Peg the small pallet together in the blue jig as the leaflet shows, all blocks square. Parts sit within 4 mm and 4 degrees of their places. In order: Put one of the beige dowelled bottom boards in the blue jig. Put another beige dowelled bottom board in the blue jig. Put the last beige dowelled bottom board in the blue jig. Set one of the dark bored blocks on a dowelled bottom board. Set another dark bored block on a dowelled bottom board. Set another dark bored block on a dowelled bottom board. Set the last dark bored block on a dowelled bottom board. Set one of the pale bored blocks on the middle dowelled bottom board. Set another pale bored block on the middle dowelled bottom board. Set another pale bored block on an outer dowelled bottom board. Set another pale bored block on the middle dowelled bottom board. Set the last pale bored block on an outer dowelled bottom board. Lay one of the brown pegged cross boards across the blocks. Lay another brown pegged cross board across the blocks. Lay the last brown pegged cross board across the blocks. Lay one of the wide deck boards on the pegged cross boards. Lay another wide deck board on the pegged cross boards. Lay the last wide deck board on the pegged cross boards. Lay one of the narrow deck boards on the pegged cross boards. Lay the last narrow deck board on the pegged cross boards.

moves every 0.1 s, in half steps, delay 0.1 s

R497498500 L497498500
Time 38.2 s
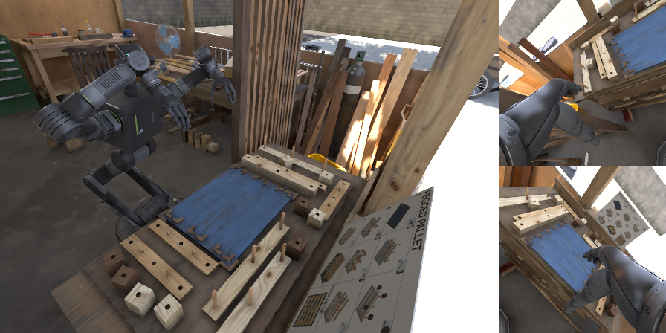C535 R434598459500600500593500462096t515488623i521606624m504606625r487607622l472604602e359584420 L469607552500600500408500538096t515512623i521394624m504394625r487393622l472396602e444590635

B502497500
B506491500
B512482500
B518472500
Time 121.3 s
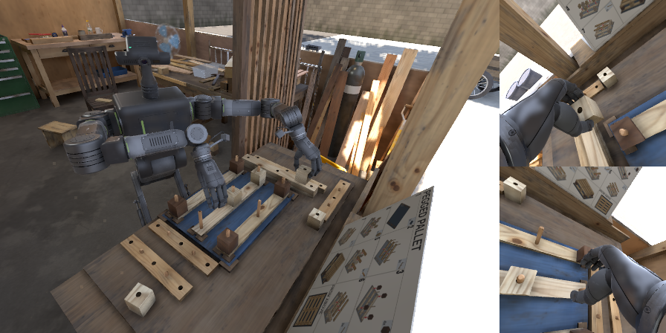C535 R475640400500600501551501414060t515509625i520584626m504584625r487585622l472587610e386594393 L557636440500600500423500564044t515482624i521423625m504423625r488423622l472427610e530608531

R436494391500544500500 L400478426e499482428
R436502388499544502500 L398478426t500477495i500512498m501506499r500504499
R436512391499542502500 L398480426
R438518392497542500500 L399482428500502500500
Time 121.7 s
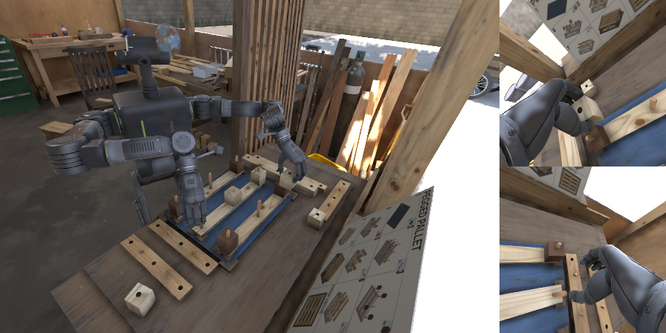C535 R465639382500600501529501404060t515509625i521584626m504584625r487585622l472587610e379593391 L541633428500600499423501564045t515482624i521423625m504423625r488423622l472427610e530606521

R439522393498542499500 L405486430
R439524393498542499500 L411494435
R436526393500542500500 L426504449e481494434
R438528395499542502500 L443512462e484498452
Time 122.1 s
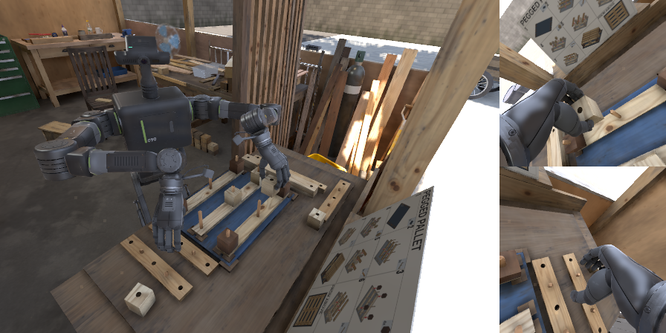C535 R452644359500600501498501400060t515509625i521584626m504584625r487585622l472587610e372597388 L521631413500600499424501565045t515482624i521423625m504423625r487423621l472427610e526604501

R438528395499540502500 L466514478e491504473
R443528401497538500500 L483514489e496506486
R449532413497534500500
R459530432497528500500
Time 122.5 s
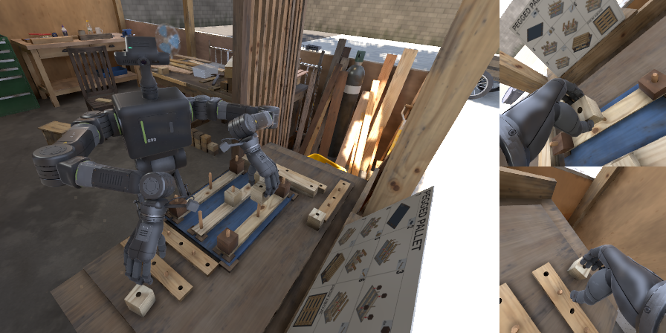C535 R441650339500600501472501404060t515509625i521584626m504584625r487585622l472587610e372601388 L515634409500600499424501565045t515482624i521423625m504423625r487423621l472427610e525605498

R474526456500518500500
R484522475500512500500 L498498503
R493510489
hold
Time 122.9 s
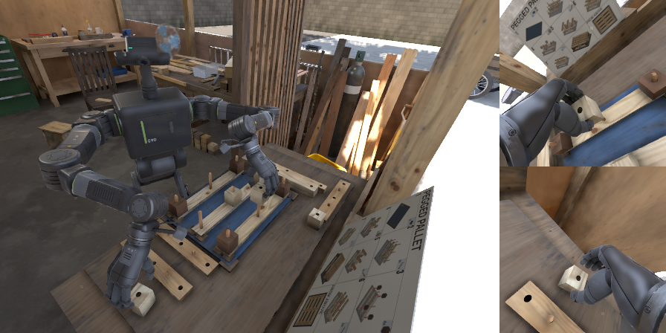C535 R436655331500600501461500408060t515509625i521584626m504584625r487585622l472587610e374604388 L515634409500600499424501565045t515482624i521423625m504423625r487423621l472427610e525605498

R499498502
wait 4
L499498502
R500498503
hold
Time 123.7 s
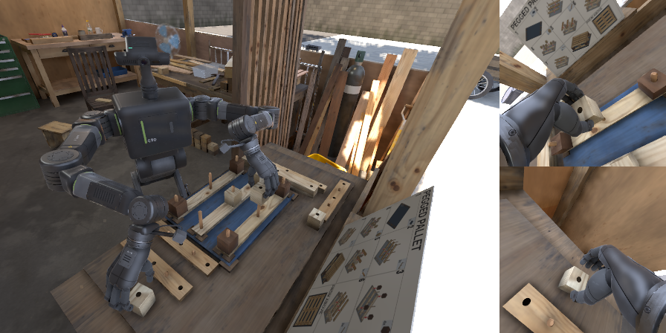C535 R436656330500600500461500408060t515509625i521584626m504584625r487585622l472587610e374604388 L515635409500600499424501565045t515482624i521423625m504423625r487423621l472427610e525605498

hold
hold
R498506503 L500498503
R496516502 L500502503500498500500
R496530502498502499500 L500508503
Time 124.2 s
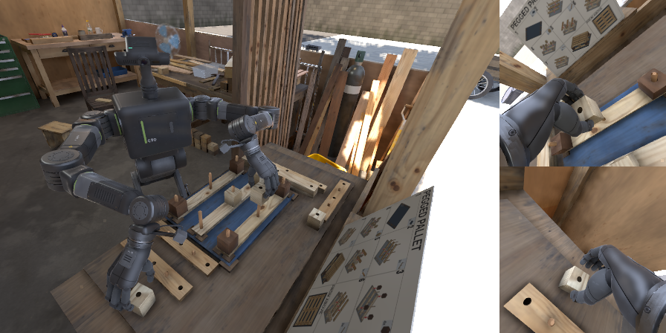C535 R436656331500600500461500408060t515509625i521584626m504584625r487585622l472587610e374604388 L515635409500600499424501565045t515482624i521423625m504423625r487423621l472427610e525605498

R496534502 L499518502502498501500
R498528503 L499532502
R497516500t500502500i500498500m500497500r500497500l500498500 L499546502
R500506500t500508500i500492500m500492500r500492500l500493500 L499558502
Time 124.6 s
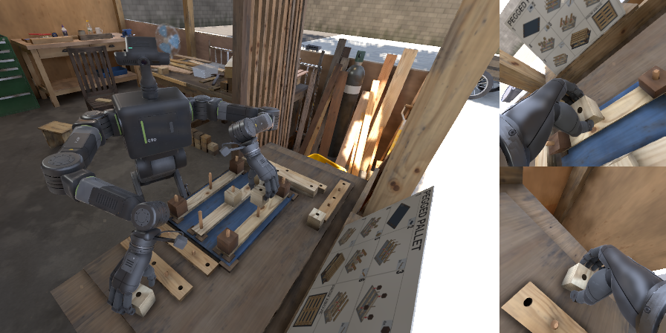C535 R436662331500600500460500408060t515509625i521584626m504584625r487585622l472587610e374607388 L515639409499600500423500564045t515482624i521423625m504423625r487423621l472427610e525608498

Rt501501500i499500500m500499500r500494500 L500566503
Rt501511499i499495499m500497499r500495500l500495499 L500566503
R498496503t502525495i499487498m500493499r500495500l500496500 L499558502
Rt503538489i500479496m500489498r500496500l500497500 L497542500
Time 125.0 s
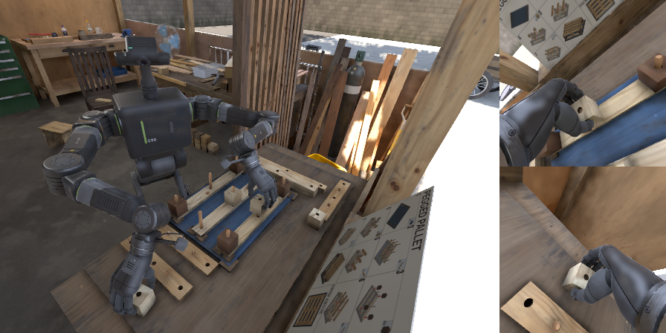C535 R436663330500600500460500408047t515517624i520579625m504579625r487578622l473579609e374607388 L515652409499600499423500564045t515482624i521423625m504423625r487423621l472427610e525614500

R496492502t503537488i500479496m500489498r501494499 L498524503e500506503
R497480500t502538487i500477495m500487497r501493499l500497500 L499510502
R499468502t502536488l500497500 L499500502
R499460502t501533490i500479496m501489498r500494499
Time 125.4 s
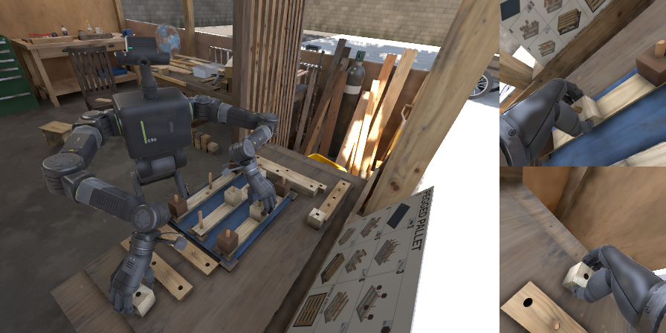C535 R436662330500600500460500408044t516519624i521578625m504578625r487577622l473576609e374607388 L515657409499600499423500564045t515483624i521423625m504423625r487423621l472427610e525615500

R498462503t500529492i500483497m501490498r500495499
R499472502t500525494i500485498m500492499r500496499
Rt499521495i500487498m500493498
Rt499518496i500489498m500494498r501497499
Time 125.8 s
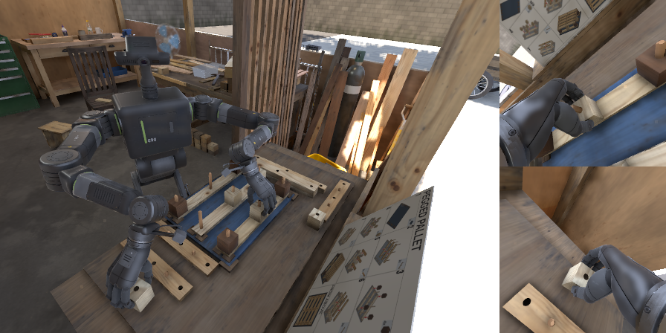C535 R436656331500600499460500408044t516518624i521578625m504577625r487576622l473574609e374604388 L515657409499600499423500564045t515483624i521423625m504423625r487423621l472427610e525615500

Rt499516497i500490499m500494499
Rt499517497m500495499r500498500
R499494507t499522495i500488498m500494499 Lt500489498i500506499m500503499r500502500
R505488517t500524495r500497500 Lt499500500i500501500m500501500r500501500
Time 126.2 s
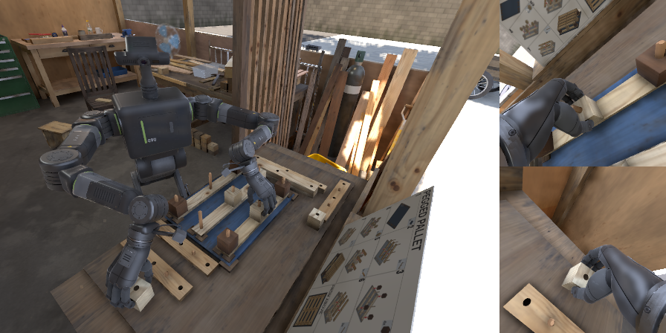C535 R436655331500600500460500408045t516517624i521577626m504577625r487577622l473574609e374603388 L515657409499600499423500564045t515483624i521423625m504423625r487423621l472427610e525615500

R514480534500502500500i500487498m501493499 L499496502t500501500i500499500m500499500r500499500l500499500
R525470555500504500500 Lt500501500i500498500m500498500r500498500l500498500
R534460576500506500500m500493498r500496499 L499488502t500501500i500497500m500497500r500497500l500497500
R543450590500508500500 L499476502t500502500i500497500m500497500r500497500l500496500
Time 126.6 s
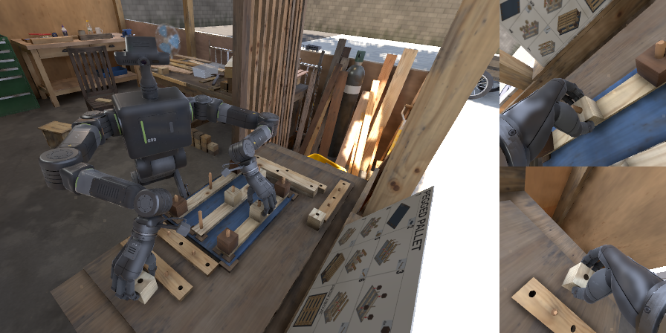C535 R439653336500600500459500409045t515517624i521577625m504577626r487577622l473574609e374602388 L515657409499600499423500564049t515485625i521421625m504421625r487422622l472426610e525615500

R546446600502508501500 L503462505498496499500t500507500i500494500m500493500r500493500l500488500
R549444605502508501500 L514454511498492499500t500506500i500496500m500496500
R548446604502508501500e552450528 L529452521500484500500
R549446605500508500500e554428538 L546458532500478500500t500501500
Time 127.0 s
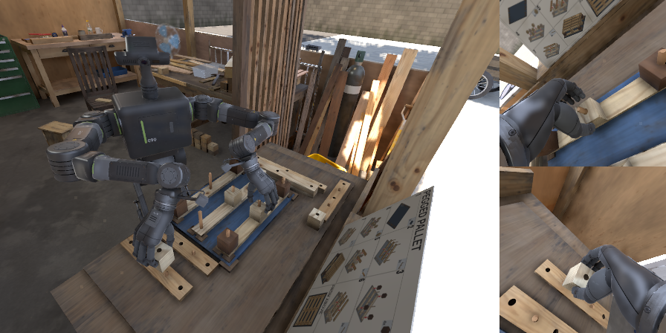C535 R447644354500600500454500411045t515517624i521577625m504577625r487577622l473574609e381597391 L516651410500600499422501562060t515491625i521416625m504415625r487416622l472414610e526613500

R548448604502508501500e556418549 L562470541500468500500t500498500i500501500m500501500r500501500
R548450604502508501500e560438550 L575484550500462500500t500498500
R547458601502508501500 L581494552500458500500
R545472597502508501500 L585500554502458501500
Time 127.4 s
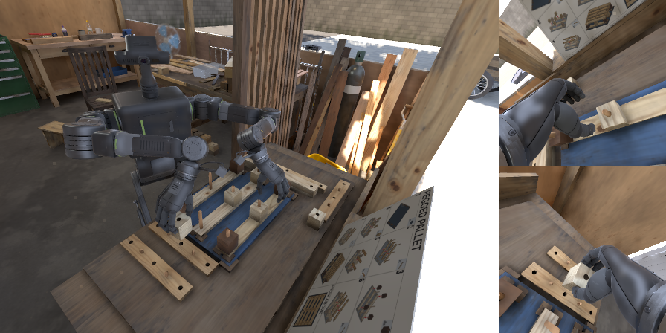C535 R457634373499600500449500414045t515517624i521577625m504577625r487577622l473574609e391583399 L527645417500600499411500547059t515490625i521416625m504416625r487415622l472413610e527609505

R538484587500506500500 L583496553500458500500
R529500569500504500500 L583496553500458500500e506494525
R519510551500504500500 L583498556501456498500e504494524
R509514527 L583500553501458498500e504494518
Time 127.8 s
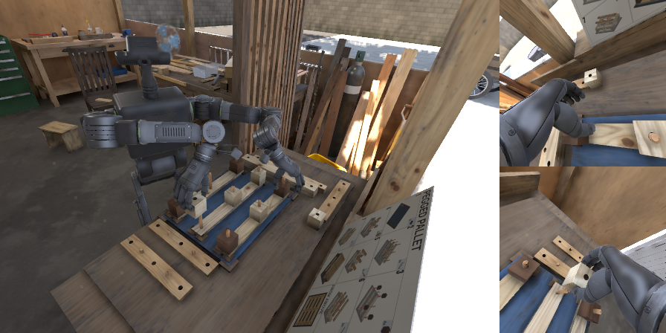C535 R466631391499600500446499416045t515517624i521577625m504577625r487577622l473574609e402582407 L546646428499600499401499517059t515490625i521416625m504416625r487416622l472413610e529609512

R503510512 L583504553501458498500
L583508553500458500500
R497500500 L585510554500456500500
L585516557500456500500
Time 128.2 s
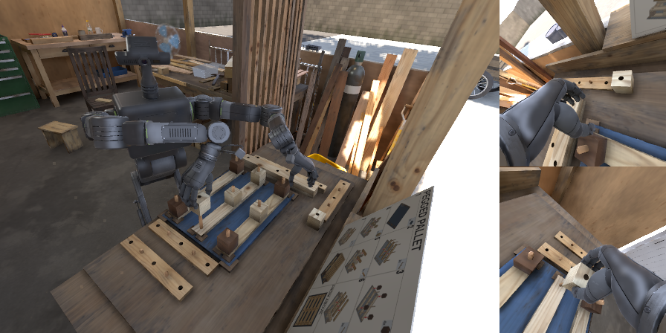C535 R467633393499600500445499417045t515517624i521577625m504577625r487577622l473574609e403583407 L562647438499600499401499489059t515490625i521416625m504416625r487416622l472413610e529610514

Rt502524495 L582520555501458498500
L583522553501458498500e499502489
L581522552501458498500
L581522552501458498500
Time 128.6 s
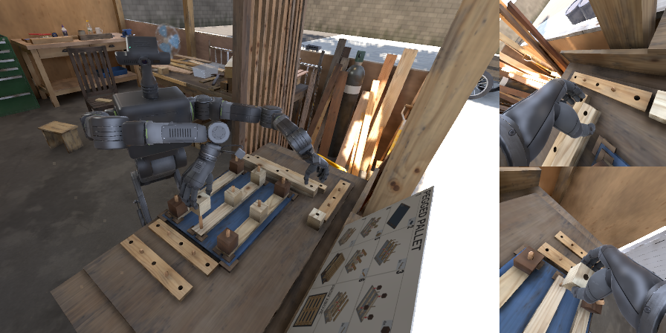C535 R467633394499600500445499417045t516517624i521577625m504577625r487576621l473574609e403583407 L577651447499600499406499465059t515490625i521416625m504416625r487416622l472413610e529611514

L571528549501464498500
L559530539500470500500
L542528528500478500500
L525524517501486498500
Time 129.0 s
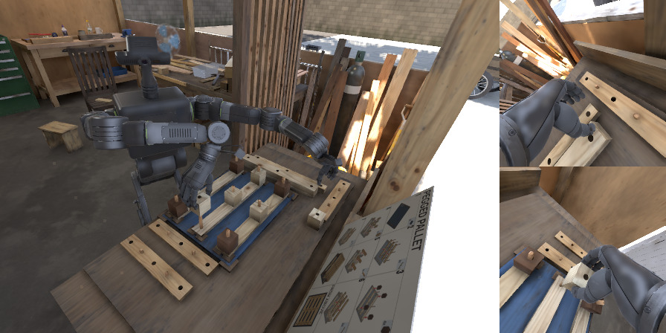C535 R467634393499600500445499417045t516517624i521577625m504577625r487576621l473574609e403583407 L592657457499600500419499442058t515490625i521416625m504416625r487416622l472413610e528613508

L509516507500494497500
L502506504
L498498503
hold
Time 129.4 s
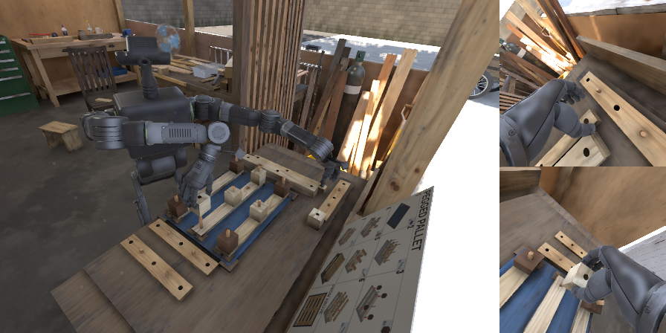C535 R467634393499600500445499417045t516517624i521577625m504577625r487576621l473574609e403583407 L595660458499600500421499438058t515490625i521416625m504416625r487416622l472413610e528614507

hold
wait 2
L496496499
R496498499t500524495i499487498r501497500
L496494499
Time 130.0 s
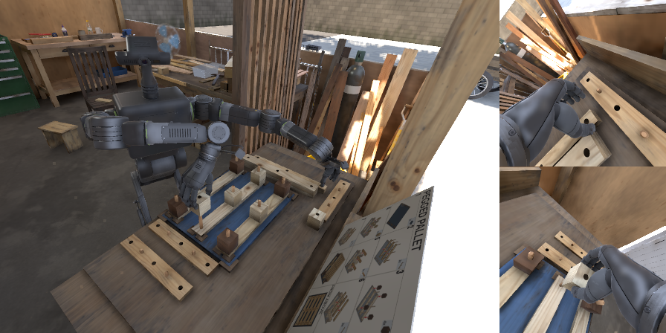C535 R467633393499600500445499417045t516517624i521577625m504577625r487576621l473574609e403583407 L595660458500600499421499438058t515490625i521416625m504416625r487416622l472413610e528614507

hold
hold
hold
R496500502 L497512500
R496506502 L497528500501498498500
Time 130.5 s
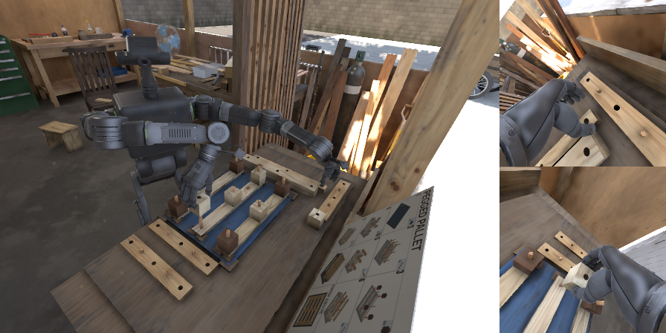C535 R467634393499600500445499417045t516518624i520577625m504577625r488576622l473574609e403583407 L595660458500600499421499438058t515490625i521416625m504416625r487416622l472413610e528614507

R496514502498500499500 L497546500
R497520500 L497550500
R497532500 L496540502
R497546500 L498526503
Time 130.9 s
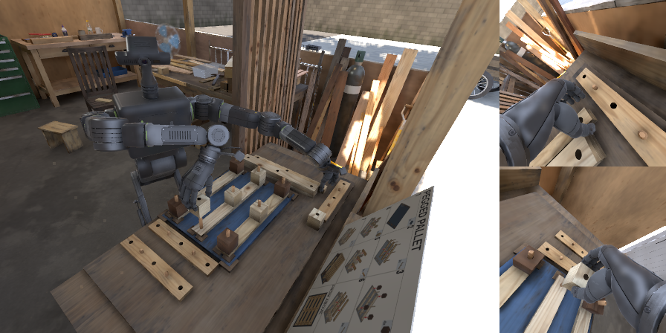C535 R467637393499600500445499417045t516518624i520577625m504577625r488576622l473574609e403585406 L595669458500600500422500438058t515490625i521416625m504416625r487416622l472413610e527618506

R497560500t499523495 L501508508500500500500
R496568502e507548491 L506500518
R496566502e506554489 L515496532
R496558502e505552491 L522496546
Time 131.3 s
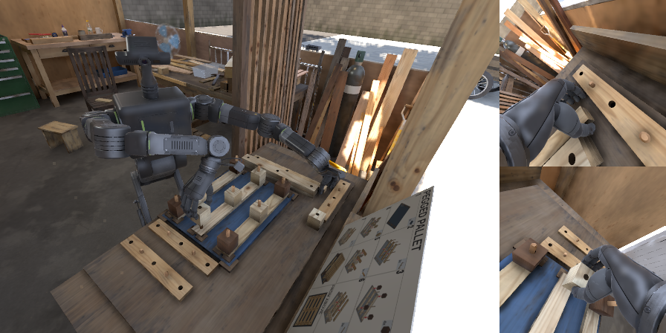C535 R467647393499600499445499417045t515518624i520577625m504577625r488577622l473574609e403590405 L596671459500600500422500438059t515490625i521416625m504416625r487416622l472413610e527619507

R497542500 L526496554
R499524502 L528496555
R497510500 L528496555e506492528
L526496551
